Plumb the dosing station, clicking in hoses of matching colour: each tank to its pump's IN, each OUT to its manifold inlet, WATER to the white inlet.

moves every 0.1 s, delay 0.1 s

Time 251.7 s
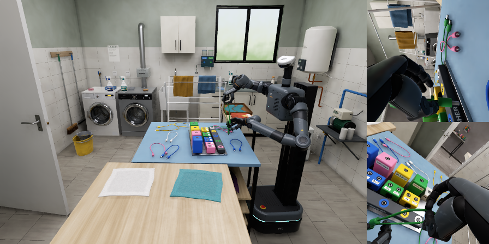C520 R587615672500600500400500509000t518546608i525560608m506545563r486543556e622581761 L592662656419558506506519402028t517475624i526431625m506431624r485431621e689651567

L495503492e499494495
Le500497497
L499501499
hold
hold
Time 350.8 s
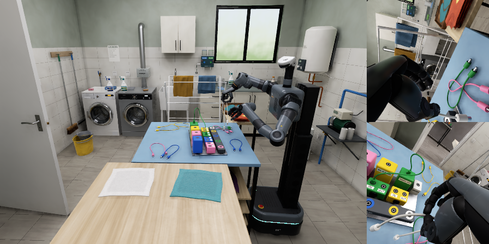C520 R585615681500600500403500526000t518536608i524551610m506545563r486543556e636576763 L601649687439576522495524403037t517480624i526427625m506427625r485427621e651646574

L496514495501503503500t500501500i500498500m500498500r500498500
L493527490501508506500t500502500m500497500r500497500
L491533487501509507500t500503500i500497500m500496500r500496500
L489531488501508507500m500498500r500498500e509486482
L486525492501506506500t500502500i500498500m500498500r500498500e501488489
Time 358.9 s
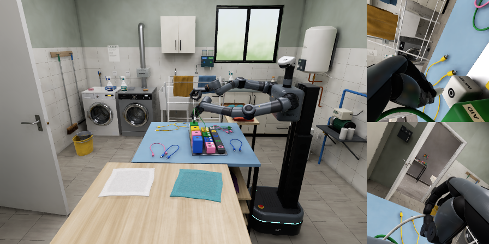C520 R517609682457590503413457525000t518536608i524551610m506545563r486543556e625583740 L522654692446584497496494400000t514459624i523453624m506449625r487452621e615615621

L500502499493500498500
hold
hold
hold
hold
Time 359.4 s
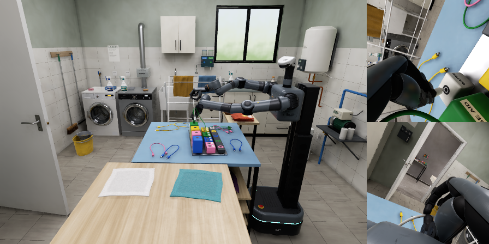C520 R517609682457590503413457525000t518536608i524551610m506545563r486543556e625583740 L521655691449585488496483402000t514459624i523453624m506449625r487452621e614610626

hold
L501499499
L503499497
L503498496
L502498496
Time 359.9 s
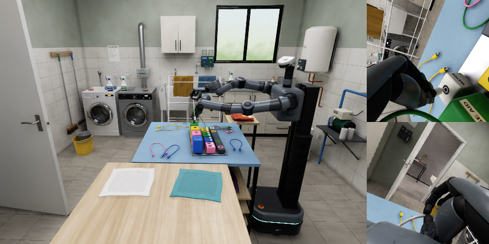C520 R517609682457590502413457525000t518536608i524551610m506545563r486543556e625583740 L522655691449585488496483402000t514459624i523453624m506449625r487452621e614610625

L502500498
L501503500
L500505501
L500505502
L499504504
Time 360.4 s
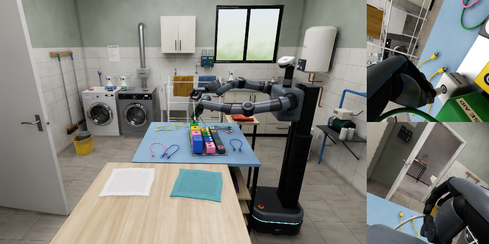C520 R517609682457590503413457525000t518536608i524551610m506545563r486543556e625583740 L523655690449585488496483402000t514459624i523453624m506449625r487452621e614611623

L499503506
L500502505
L500501502499500500500
hold
hold
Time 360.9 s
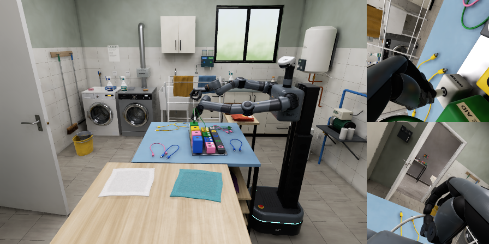C520 R517609682457590503413457525000t518536608i524551610m506545563r486543556e625583740 L522657692449585487496483402000t514459624i523454623m506449625r487452621e614611626

L500501500505500502500
L500501499511500503500
L499501496513500503500
L499501496513500503500
L499501497512500504500
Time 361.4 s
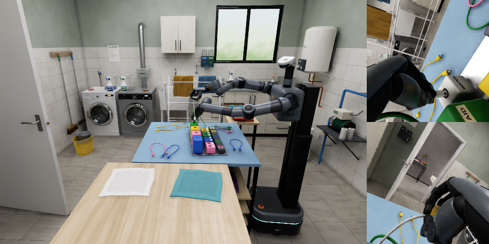C520 R517609682457590503413457525000t518536608i524551610m506545563r486543556e625583740 L522657692446584498496495400000t514459624i523454623m506449625r487452621e615617620

L499501498512500504500
L499501498513500504500
L499501498512500503500
L499501498507500502500
hold
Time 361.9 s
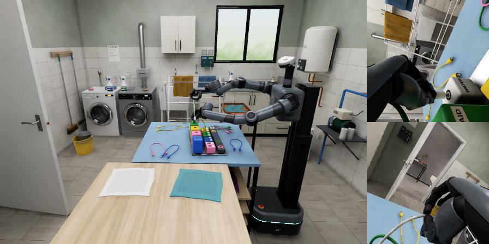C520 R517609682457590503413457525000t518536608i524551610m506545563r486543556e625583740 L522657692441579517495517402000t514459624i523454623m506449625r487452621e619627614

hold
hold
L499506500t506474488i499512494m500509495
L499512500t506473488
L499516500499500499500i499512494
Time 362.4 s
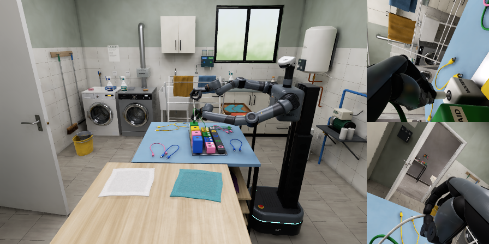C520 R517609682456590503413457525000t518536608i524551610m506545563r486543556e625583740 L522657692440578518495519402000t513459624i523455623m506449625r487452621e620628613

L498518500t507473488
L497519501
L498522500499500498500t507473488
L497525500
L496524500498501497500t507476489i499509495m500510496
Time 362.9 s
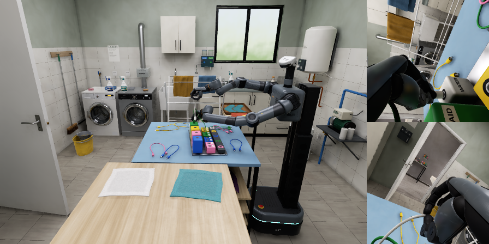C520 R518608682456590503413457525000t518536608i524551610m506545563r486543556e625583740 L522660691440578518495519402000t513458623i523457622m506448624r487452621e620629615

Lt506481492i500506497m500508497
Lt506486495i500503498m500507498
Lt505491497i500501500m500505499
Lt505493498i500500501
hold
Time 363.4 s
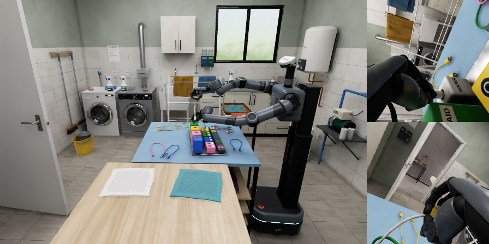C520 R518608682456590503413457525000t518536608i524551610m506545563r486543556e625584740 L522662692441578519494519402000t512459623i523456622m506448624r487452621e620629616

hold
R495502500 L497519497m500504500
R495503500
hold
hold
hold
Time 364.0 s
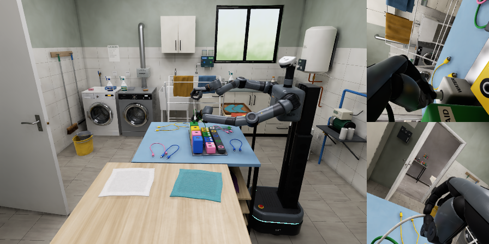C520 R518608682456590503413457525000t518536608i524551610m506545563r486543556e625584740 L522662692441578518494519402000t512461624i523458622m506448623r487452621e620629616

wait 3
L496521498
L496523499
L496525498
L496526498498500497500
R494504502
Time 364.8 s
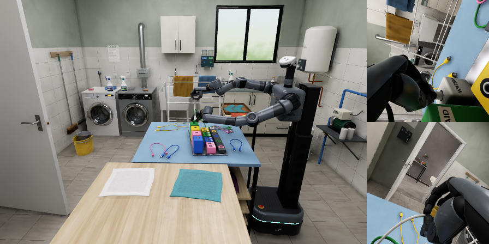C520 R518608682456590503413457525000t518536608i524551610m506545563r486543556e625584740 L522662692440578518494519402000t512461624i523458622m506449623r487452621e620629616

hold
hold
L496526499
hold
hold
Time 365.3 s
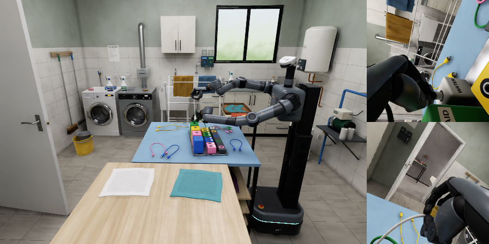C520 R519608682456590503413457525000t518536608i524551610m506545563r486543556e625584740 L522662692440578518495519402000t512461624i523459621m506449623r487452621e620629616

hold
hold
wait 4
L496518500499500498500
L497509500500500500500t505495499i501491503m500498502r500495501
L498501501t505505500i502482505m500489502r499491500
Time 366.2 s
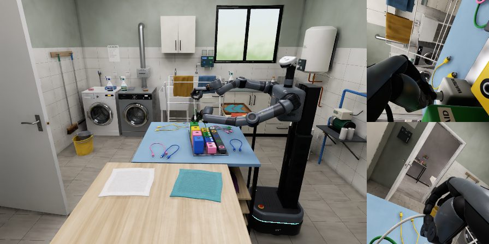C520 R518608682456590503413457525000t518536608i524551610m506545563r486543556e625584740 L522662691440578518494519402000t512462624i523459621m506449623r487452621e620629616

L499494502t505512500i502476504m500487501r498479502
L500493502t505513500i502474504m500485501r499484500
L501496502t505514500i503472502m500487500
R502500500500499500500 L502500500t503510500m500494500
R504500498500498499500 L504500498t502509500i500496499m500499500
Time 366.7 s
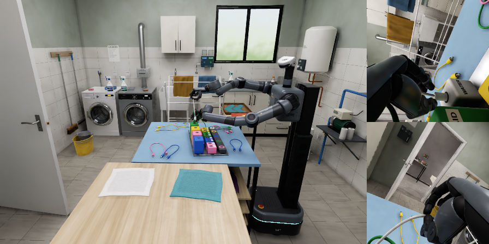C520 R517609683457590503413457525000t518536608i524551610m506545563r486543556e625583740 L522659692440578518494518402021t516471623i525435625m506432625r486433622e620629614

R507500496501496499500 L510500496i500501500m500502500
R511499496502494498500 L517500495i500503500
R515499495502491497500e505494515 L524499494e510513478
R519499494502489497500e507494519 L528499494
R523499495502487496500e508494521 L525499496t501505501
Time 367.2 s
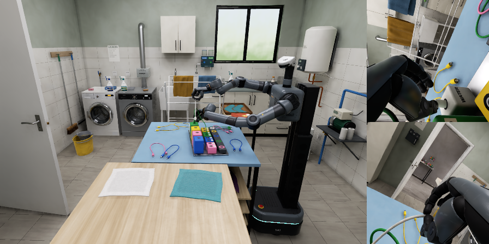C520 R521609682459591500410460516000t518536608i524551610m506545563r486543556e626582745 L529658692440578518494518402027t517476623i525432624m506432625r486432621e622632607

R525499496503486495500e510495523 L522499499t499498500
R527499498503484495500t500508496i499493495m500500501e511493523 L531500499t499495500
R529501500504482494500t501509496i500492495 L543500500500501500500t499495500
R530501500504481494500t501510495i499491494 L551499498
R529502500504480494500t501511494i499490493 L554498497
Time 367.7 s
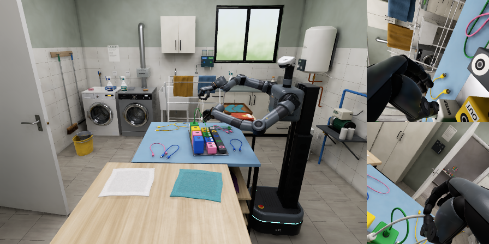C520 R535609679468595495406467487000t518536608i524551610m506545563r486543556e632579757 L546658690440578518495518402027t517476623i525432624m506432625r486432621e628637594

R527504502504480493500t501512494i499489492 L555499496500501499500
R525505505504480493500t501513493i499488491 L554499496i500499500r500499500
R524506507504479493500 L553498495500502499500
R524508509505479493500 L551494492500503499500t500503500i500497500m500497500r500496500
R523509509505480494500 L545488488501507500500t500505500i500495500m500494500r499495500
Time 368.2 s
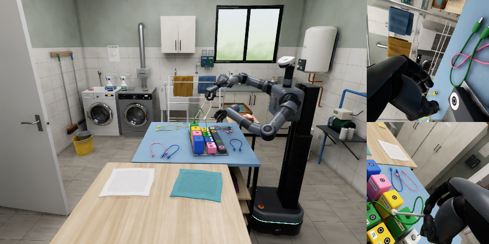C520 R550612681482598493415481450000t518536608i524551610m506545564r486543556e638577767 L575657688440578519494519402027t517475623i525431624m506432625r486431621e639640580

R521511509504481494500 L538482484501510500500t500503500i500498500m500497500r500498500
R519513508504482494500e505500506 L528475479502514500500t500506500i501494500m500494500r499494500
R516514508504484494500 L520471476503517500500t500505500m500495500
R514516506503486495500 L512473479503515500500
R512519505503488496500 L507480485502511500500i500498500
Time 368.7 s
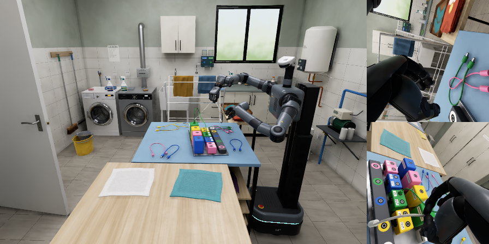C520 R562618686494600497436494423000t518537608i524551610m506545564r486543556e642578772 L594646680445577534473522406041t517482624i526425625m506424625r485424621e649636567

R509520506502491497500 L503489493501506500500
R506521505502494498500i499488492 Lt500501500
R504520503501496498500
R503519501t501509495i500491494m500500499
R502515501500499500500t500506497i499494496
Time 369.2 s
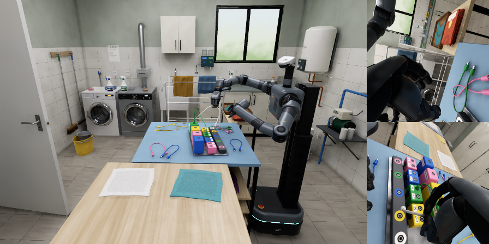C520 R567629689500600500449500414000t518536608i524551610m506545564r486543556e642583774 L596640676449576541464524410044t517484624i526423625m506423625r485423621e651635565

R502513500501499500500
R501510500
R500507500
R499504500
hold
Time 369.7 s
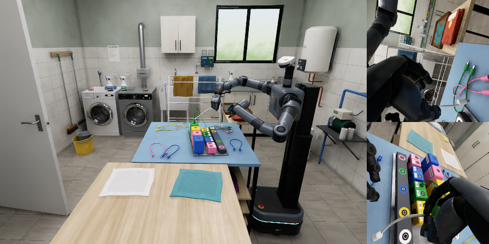C520 R567635689500600500450500413000t518536608i524551610m506545563r486543556e642585774 L596640676449576541464524410045t517484624i526423625m506423625r485423621e651635565

hold
hold
hold
hold
hold
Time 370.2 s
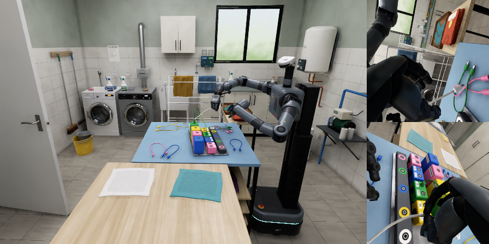C520 R567636689500600500450500413000t518536608i524551610m506545563r486543556e642585774 L596640676449576541464524410045t517484624i526423625m506423625r485423621e651635565

hold
hold
hold
hold
hold
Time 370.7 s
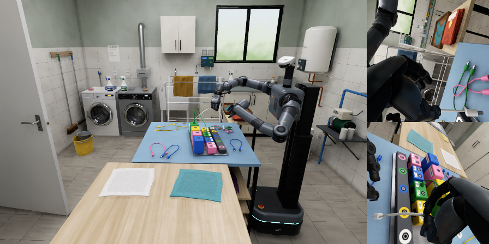C520 R567636689500600500450500413000t518536608i524551610m506545563r486543556e642585774 L596640676449576541464524410045t517484624i526423625m506423625r485423621e651635565

hold
hold
hold
hold
hold
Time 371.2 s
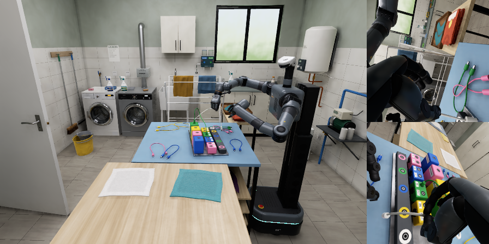C520 R567636689500600500450500413000t518536608i524551610m506545563r486543556e642585774 L596640676449576541464524410045t517484624i526423625m506423625r485423621e651635565

hold
hold
hold
hold
hold
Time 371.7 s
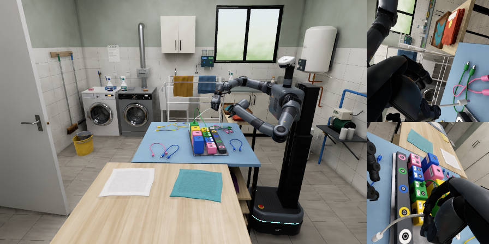C520 R567636689500600500450500413000t518536608i524551610m506545563r486543556e642585774 L596640676449576541464524410045t517484624i526423625m506423625r485423621e651635565

hold
hold
hold
hold
hold
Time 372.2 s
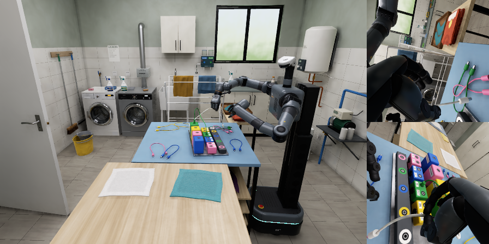C520 R567636689500600500450500413000t518536608i524551610m506545563r486543556e642585774 L596640676449576541464524410045t517484624i526423625m506423625r485423621e651635565

hold
hold
hold
hold
hold
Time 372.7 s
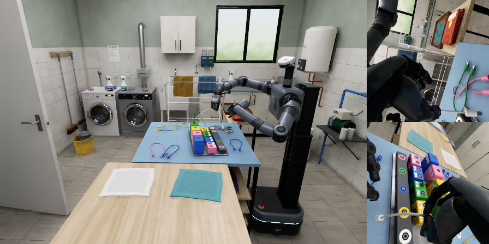C520 R567636689500600500450500413000t518536608i524551610m506545563r486543556e642585774 L596640676449576541464524410045t517484624i526423625m506423625r485423621e651635565

hold
hold
hold
hold
hold
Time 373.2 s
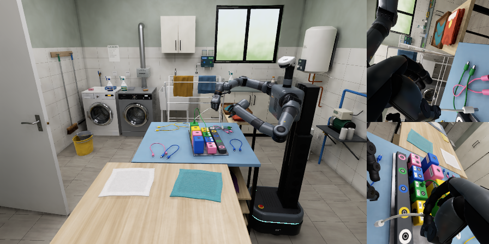C520 R567636689500600500450500413000t518536608i524551610m506545563r486543556e642585774 L596640676449576541464524410045t517484624i526423625m506423625r485423621e651635565

hold
hold
hold
hold
hold
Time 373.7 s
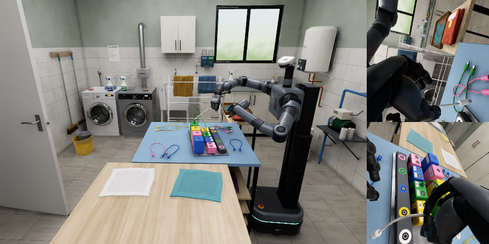C520 R567636689500600500450500413000t518536608i524551610m506545563r486543556e642585774 L596640676449576541464524410045t517484624i526423625m506423625r485423621e651635565

hold
hold
hold
hold
hold
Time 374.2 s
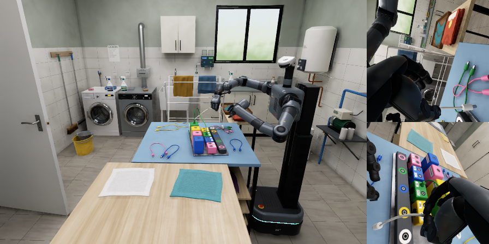C520 R567636689500600500450500413000t518536608i524551610m506545563r486543556e642585774 L596640676449576541464524410045t517484624i526423625m506423625r485423621e651635565

hold
hold
hold
hold
hold
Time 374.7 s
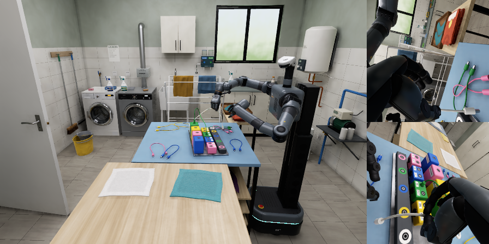C520 R567636689500600500450500413000t518536608i524551610m506545563r486543556e642585774 L596640676449576541464524410045t517484624i526423625m506423625r485423621e651635565

hold
hold
hold
hold
hold
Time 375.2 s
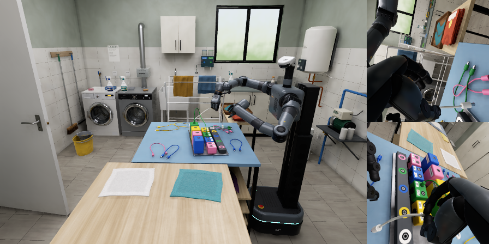C520 R567636689500600500450500413000t518536608i524551610m506545563r486543556e642585774 L596640676449576541464524410045t517484624i526423625m506423625r485423621e651635565

hold
hold
hold
hold
hold
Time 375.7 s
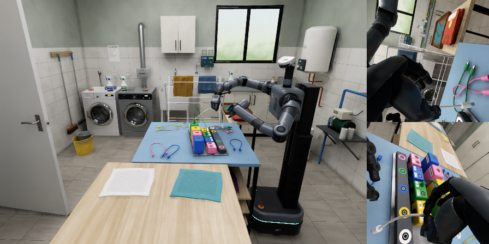C520 R567636689500600500450500413000t518536608i524551610m506545563r486543556e642585774 L596640676449576541464524410045t517484624i526423625m506423625r485423621e651635565

hold
hold
hold
hold
hold
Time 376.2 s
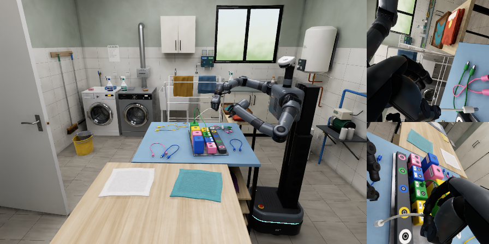C520 R567636689500600500450500413000t518536608i524551610m506545563r486543556e642585774 L596640676449576541464524410045t517484624i526423625m506423625r485423621e651635565

hold
hold
hold
hold
hold
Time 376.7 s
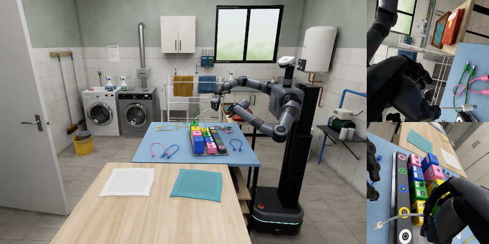C520 R567636689500600500450500413000t518536608i524551610m506545563r486543556e642585774 L596640676449576541464524410045t517484624i526423625m506423625r485423621e651635565

hold
hold
hold
hold
hold
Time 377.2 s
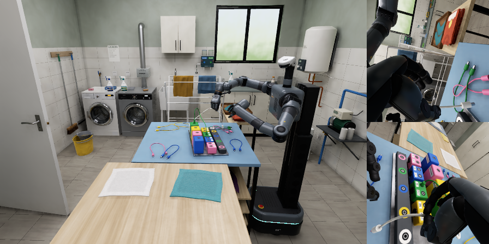C520 R567636689500600500450500413000t518536608i524551610m506545563r486543556e642585774 L596640676449576541464524410045t517484624i526423625m506423625r485423621e651635565

hold
hold
hold
hold
hold
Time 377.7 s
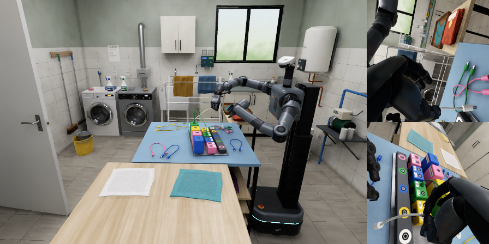C520 R567636689500600500450500413000t518536608i524551610m506545563r486543556e642585774 L596640676449576541464524410045t517484624i526423625m506423625r485423621e651635565

hold
hold
hold
hold
hold
